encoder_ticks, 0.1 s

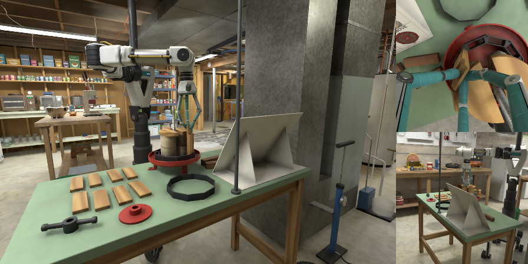R joints 93 53 -93 79 -89 87 20, 597 -303 211, 2 1 -100, -99 -11 -2, 3, tips 0 -11 198, 4 5 198, -4 5 197. Torso joints 381. Base. Camera 1053 -1045 342, -47 86 -18, 88 48 -1
3101,2651,993,2952,1033,3039,2279,3,0,-11,198,4,5,198,-4,5,197,381,0,0,2048

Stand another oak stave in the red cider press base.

3099,2651,992,2955,1027,3035,2282,0,0,-9,197,2,3,197,-2,3,196,381,0,0,2048
